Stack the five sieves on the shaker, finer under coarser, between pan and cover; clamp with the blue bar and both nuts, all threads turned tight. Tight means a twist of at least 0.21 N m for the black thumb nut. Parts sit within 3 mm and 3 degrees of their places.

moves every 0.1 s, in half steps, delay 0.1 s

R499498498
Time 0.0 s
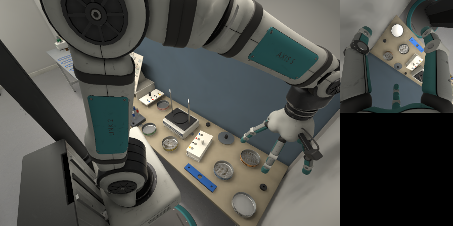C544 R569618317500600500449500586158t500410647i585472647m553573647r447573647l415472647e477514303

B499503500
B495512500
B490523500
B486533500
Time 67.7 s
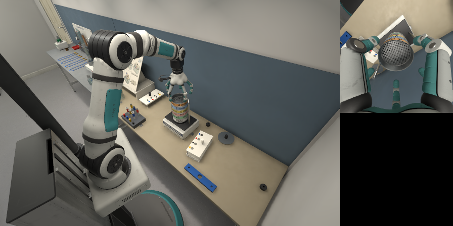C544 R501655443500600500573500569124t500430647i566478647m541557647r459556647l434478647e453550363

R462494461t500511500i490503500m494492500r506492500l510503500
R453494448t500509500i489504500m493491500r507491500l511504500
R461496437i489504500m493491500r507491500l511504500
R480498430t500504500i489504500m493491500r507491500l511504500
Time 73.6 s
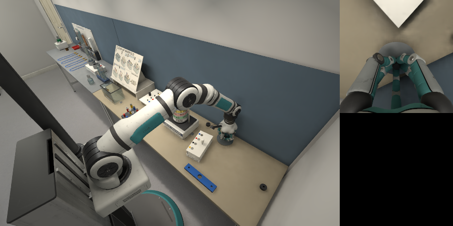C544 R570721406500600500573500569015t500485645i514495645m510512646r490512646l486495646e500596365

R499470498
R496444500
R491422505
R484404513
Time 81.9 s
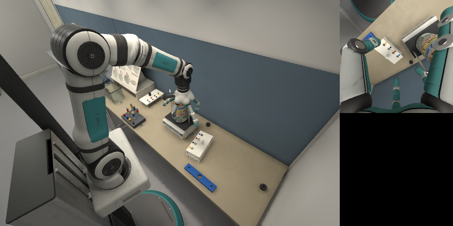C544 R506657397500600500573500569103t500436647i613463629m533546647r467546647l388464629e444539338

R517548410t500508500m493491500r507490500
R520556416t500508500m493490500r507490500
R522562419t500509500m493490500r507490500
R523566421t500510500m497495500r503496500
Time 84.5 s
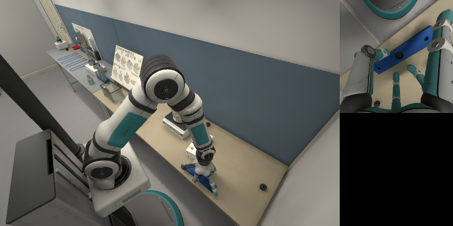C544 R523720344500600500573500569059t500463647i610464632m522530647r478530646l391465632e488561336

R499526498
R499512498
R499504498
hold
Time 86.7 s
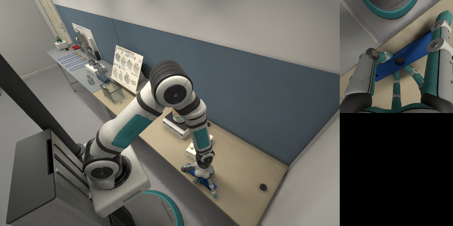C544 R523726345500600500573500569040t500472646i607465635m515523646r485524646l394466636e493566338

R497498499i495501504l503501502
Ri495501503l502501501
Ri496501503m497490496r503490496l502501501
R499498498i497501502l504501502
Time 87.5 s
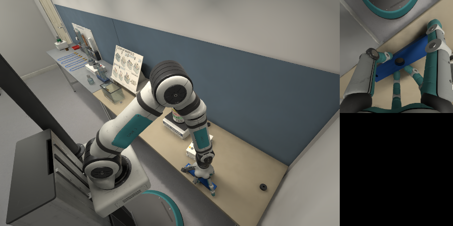C544 R523726345500600500573500569040t500472646i598468641m515523646r485523646l406469642e493566338

R499480498i499500500
R497456504i498501501m498489496
R496430513i496501502
R495410525
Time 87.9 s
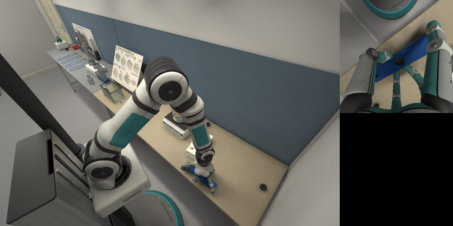C544 R522720345500600500573500569040t500472646i595469642m515523646r484523646l410471644e489563337

R492402538
R491400547i497501501
R489402553
R490404555i497501501m498488495r501489496
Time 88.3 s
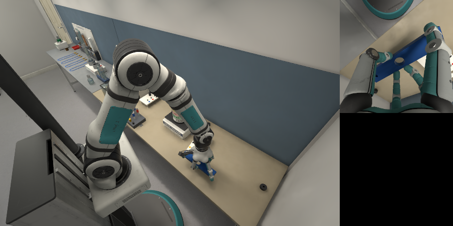C544 R521699354500600500573500568040t500472646i591470644m515523646r484523646l410471644e473550337

R490406559
R489410562
R487412563
R486414565
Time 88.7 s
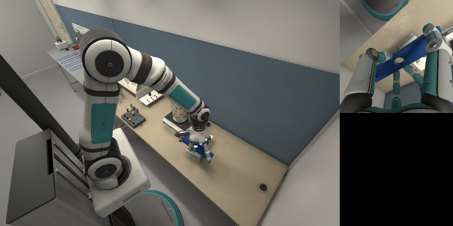C544 R518680367500600499573500568040t500472646i590470644m515523646r484523646l410470644e458543337

R485414568m499488496
R487418572
R486420574
R484426578
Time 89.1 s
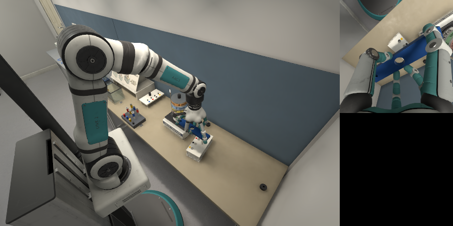C544 R515662383500600499573500568040t500472646i590470644m516522646r484523646l410470644e448540336

R484430582
R482440588
R481450590
R478460594m500488495r500489496
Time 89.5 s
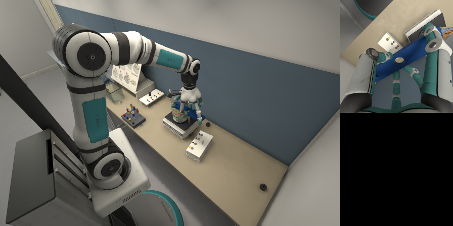C544 R512648402500600499573500568040t500472646i589470644m516522646r484523646l410470644e445540338

R478470597
R477482599
R478490601
R478496597
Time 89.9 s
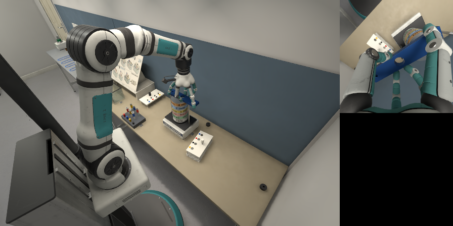C544 R507643424500600499573500568040t500472646i589470644m516522646r484522645l410470644e448542347

R479504587
R484510562
R493512530
R497510508
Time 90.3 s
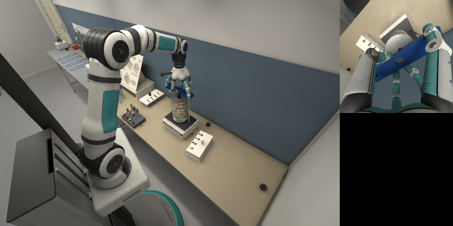C544 R503645440500600499573501568040t500472646i589470644m516522646r484522645l410470644e451548359

R497506499t500514494m501488496r499490497
hold
hold
hold
hold
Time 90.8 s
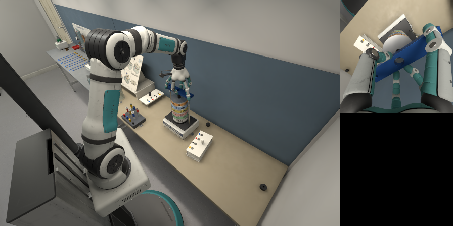C544 R503647441500600500573500569040t500471646i589469644m516522646r484522645l410470644e452548360

hold
R502496495
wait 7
Rm502488496r498490498
R498498496500498500500
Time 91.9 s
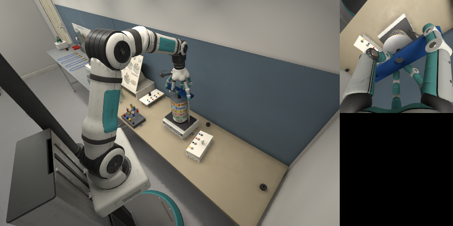C544 R503647441500600500573500569040t500471646i589469644m516522646r484522645l410470644e452548360

R497504499500496500500
R497510499
R499514498500498500500
R498514496
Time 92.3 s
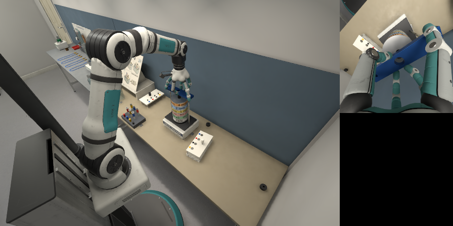C544 R503648441500600500572500570040t500471646i589469644m516522646r484522646l410470644e452549361

R498512496500498500500
R498508496
hold
hold
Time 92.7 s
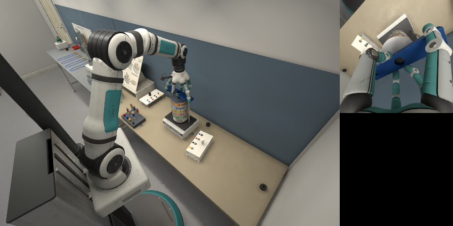C544 R503652441500600499571500571040t500471647i589469644m516522646r482522646l410471645e453549362

hold
R501506497
R501514497
R498522496r501490496
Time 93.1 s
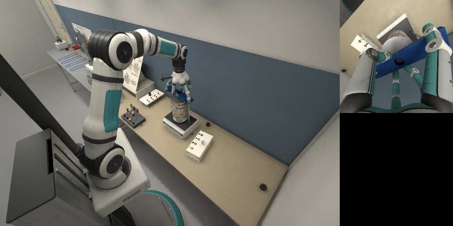C544 R503654441500600500571500571041t500471647i589470645m516522646r482522647l411471645e453550362

R498522496
R498516496
R498510496
hold
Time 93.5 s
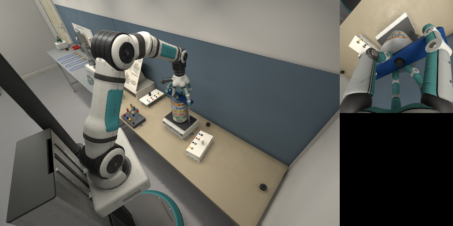C544 R503657441500600499571500571040t500471647i589470645m516522646r482521646l410471645e454551363

hold
R498502496
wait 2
R501502497
R500502496r502491496
R499502494
hold
R497502495
hold
R498502496
hold
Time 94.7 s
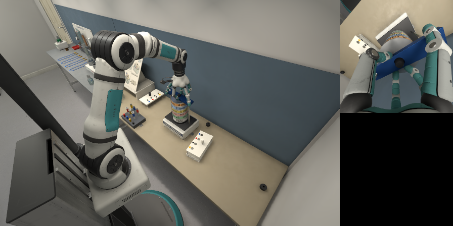C544 R503658441500600499571500570040t500471647i589470645m517522646r482522645l410470644e454551363

Rt500515493r503492497
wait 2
R498492496
R498478496
R500458496
R500446496
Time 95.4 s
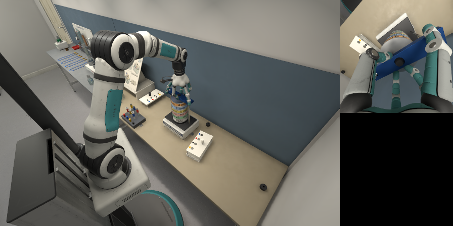C544 R503655441500600499571501570041t500472646i589470645m517522646r483522646l410471644e454550363

R500452496
R500468496
R501482497
hold
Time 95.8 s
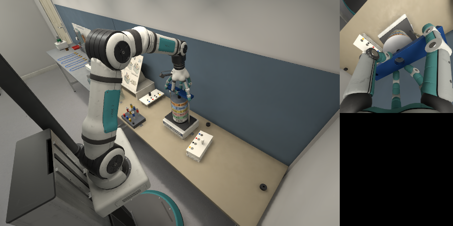C544 R503647441500600499571500571041t500471646i589469645m517522646r483522646l410471645e452548360

hold
R500496496
hold
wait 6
R496502497
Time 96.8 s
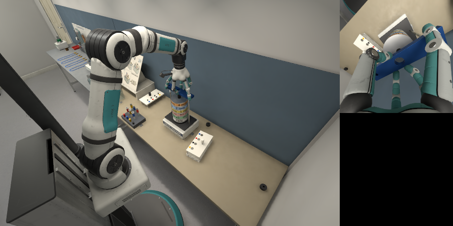C544 R503647441500600499571500571041t500471646i589469645m517522646r483522646l410471645e452548360

R496510497503502501500
R496514497503504501500
R500514496500504500500
R500512496
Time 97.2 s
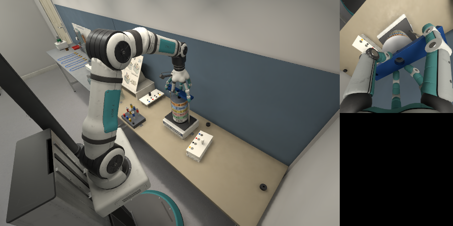C544 R503650441500600500572500569041t500471646i589469645m517522646r483522646l410471645e452549361

R498512496
hold
hold
hold
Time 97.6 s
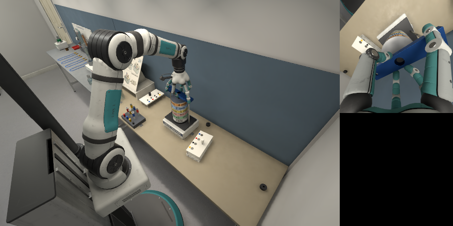C544 R503652441500600500572500569041t500472646i589469645m517522646r483522646l410471645e453549361

R499504498
R499514498
R498520496
R500520496
R500516496
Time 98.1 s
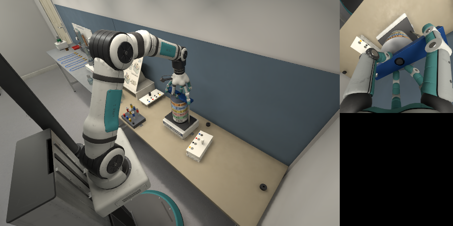C544 R503655441500600500572500569041t500472646i589469645m517522646r483522646l410471645e453550362

R500510496m500488496r503491497
R498504496
hold
hold
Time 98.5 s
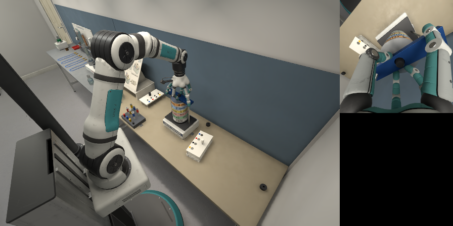C544 R503658441500600500572500569041t500472646i589469645m517522646r483522646l410471645e454550363

hold
R497502499
R499502498
R501502497500498500500
R500502496
R500502496500500500500
R499502494500502500500
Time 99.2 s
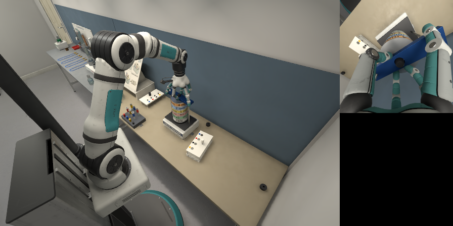C544 R503658441500600500572500569040t500472646i589469645m517522646r483522646l410471645e454551363

R497502495
R498502496
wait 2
Rt500508497i500501500m499494498r501495498
Rt500499500i500501500m500499500r500499500
R498500496i500501500m501500500r500501500
R498498496i500500501m501500500r499501500
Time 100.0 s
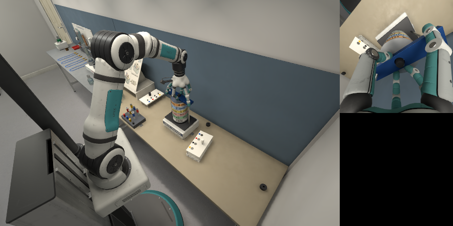C544 R503658441500600500573500569042t500470647i589469645m517523646r483523646l410471645e454551363

R498488496t500499500i500500501m501501500
R498476496i499500500m501501500r499501500
R501454497t500495500i501500499m504504500r497504500l498499499
R501438497t500492500i512497493m506507500r495507500l488496493
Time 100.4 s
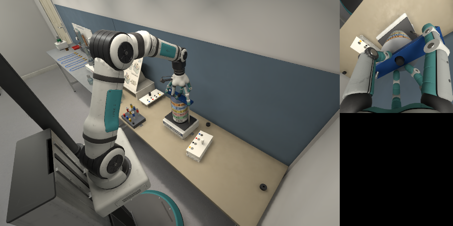C544 R503655441500600499573500569045t500469647i588469645m518524646r482524646l410471645e453550362

R498446496t500492500i514497492m505507500r495507500l487496492
R498466496i517496490l487496492
R499482498i514497490l489496492
R501490497t500499500l491497494
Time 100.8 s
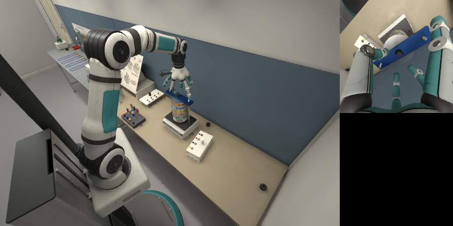C544 R503645441500600500573500569063t500461647i607465634m523531646r477532646l396466636e451548360

Ri505499495m500501500l492498494
Ri503499498l495498496
Ri505498496
hold
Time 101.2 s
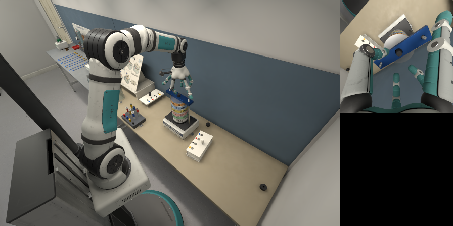C544 R503644441500600500573500569063t500460647i609465633m523532646r477532646l388464630e451548360

Rr499501500
Rt500493502i497501502m504506502r495506502l503501502
Rt500476505i489504509m514519505r486519505l511504509
Rt500460503i480507513m521529503r478530503l520507514
Rt500459498i479507512m525534498r477531499l522508514
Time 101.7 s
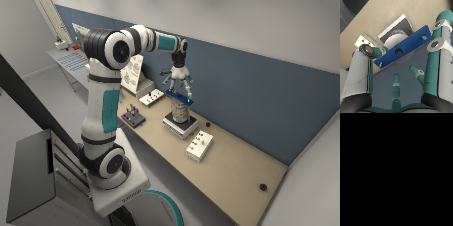C544 R503645441500600500573500569091t500446651i603466637m531543650r469543650l394465635e451548360

Rt500474496i487504506m518525496r482525496l517506510
Rt500485496m511514496
Rt500493498i499500499
hold
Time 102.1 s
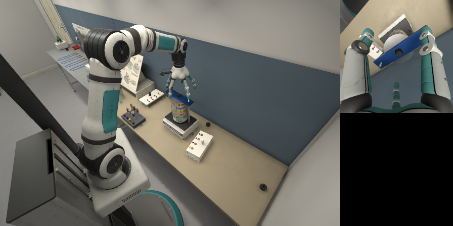C544 R503645441500600500573500569158t500412648i585472648m552571648r449571648l412472646e452548360

R500498496t500505500i499500500m499499500r501499500l503501500
R507502487t500510500i495502500m497496500r503496500l506502500
R517506476t500512500i492503500m495494500r505493500l508503500
R533514454500496500500t500510499i490503499m494492499r506492499l509503499
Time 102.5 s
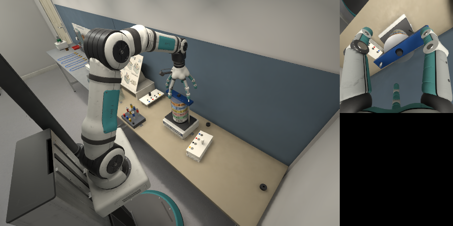C544 R504645440500600500573500569158t500414647i584473647m552571647r449571647l417473647e452548359

R548520435500494500500t500507499i491503499m494492499r506492499l509503499
R557526423500488500500t500499501i497501501m498497501r502498501l503501501
R564528418500484500500t500494500i501500500m500501500r500501500l499500500
R565530417500480500500t500497500i499500500m499499500r501499500l501500500
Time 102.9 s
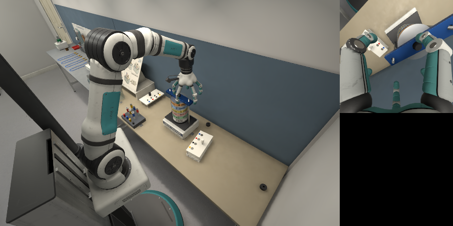C544 R513649428500600500569500572137t500424647i573476647m545562647r455562647l427477647e454547355

R565532417500478500500t500503499r501498499
R565532417500478500500t500506499l503501499
R565532417499478498500t500507501i494502501m496494501r504494501l507502501
R566534419499478498500t500501500i500500499m500500499r500499500l500500499
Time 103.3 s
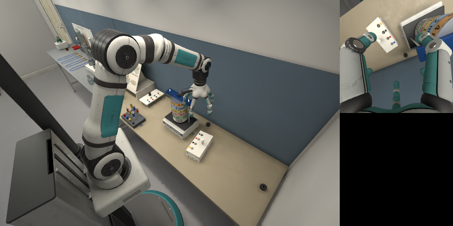C544 R527657411499600500557501582136t500423646i572476647m544561647r456561647l428477647e460547351

R566536419500478500500t500501500i498501500m498498500r502497500l503501500
R567536421500478500500t500499499i502500499m502503499r498502499l498499499
R567536421499478498500i501500500
R566538423501478497500t500499500l498499500
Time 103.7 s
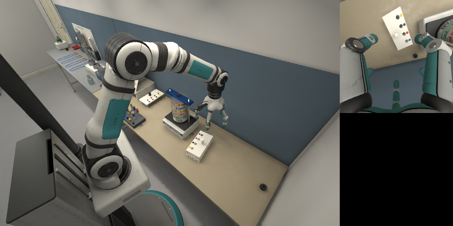C544 R542665394499600500542500591130t500426646i570477647m543559647r457558647l431478647e468550348

R566540423499478498500m501501500
R567544425499478498500
R568546427500478500500
R566548426500478500500
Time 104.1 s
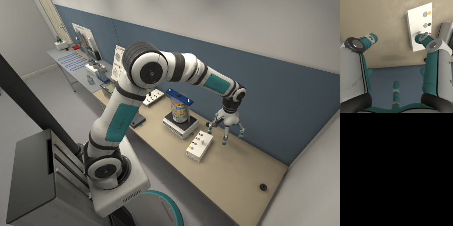C544 R557674378500600500526500596135t500424646i571477647m544561646r456560646l429477647e479555344

R565550429499478498500
R563552430499478498500
R563554430499478498500
R564556431501478497500
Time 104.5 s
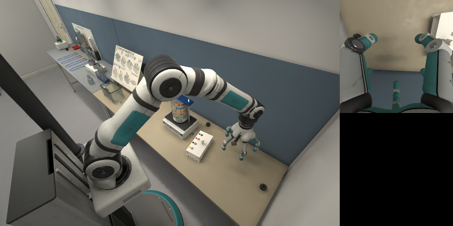C544 R573686361499600500508500600135t500424646i571477647m544561646r456560646l429477647e494567339

R563558434501480497500
R560560433500480500500
R559560436500482500500
R553560441499488498500
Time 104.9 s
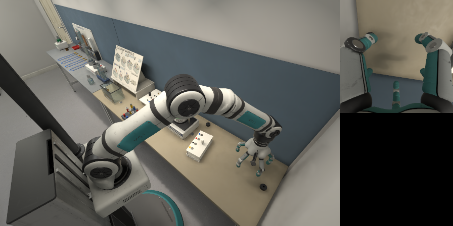C544 R585698349499600500494500600135t500424646i571477647m544561646r456560646l429477647e502578335

R543558451499492498500
R526544471
R512528485
R504512495
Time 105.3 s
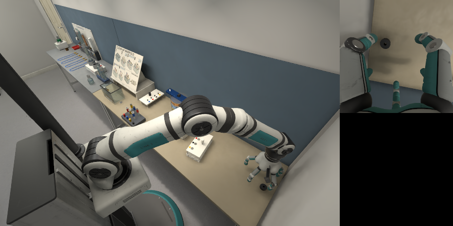C544 R595710339499600500487500599135t500424646i571477647m544561646r456560646l429477647e510592331

R499506498
hold
hold
hold
